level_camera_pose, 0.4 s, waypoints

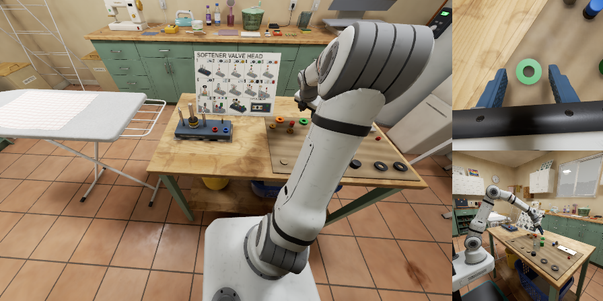R 395 449 609, 41 87 28, 57 -1 -82, 54. Base. Camera 527, 0 77 63, 100 0 0
R599612402541587528557499418054 B500500500

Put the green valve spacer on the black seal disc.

R601613403542587527555499417054
